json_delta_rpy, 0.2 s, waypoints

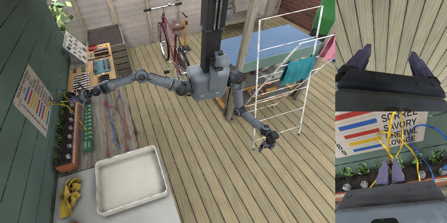R 30 -1103 1028, 6 -98 -20, -100 -6 0, 11. L 498 392 443, 0 0 -100, 0 100 0, 94. Base. Camera 1213 -507 1976, -67 7 -74, 20 98 -9

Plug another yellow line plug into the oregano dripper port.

{"right": {"position": {"x": 30.8, "y": -15.2, "z": -30.2}, "rotation": {"roll": -4.3, "pitch": 0.0, "yaw": 0.0}, "grip": 0.00}, "left": {"position": {"x": -3.5, "y": 0.0, "z": -0.9}, "rotation": {"roll": 0.0, "pitch": 0.2, "yaw": 0.0}}}
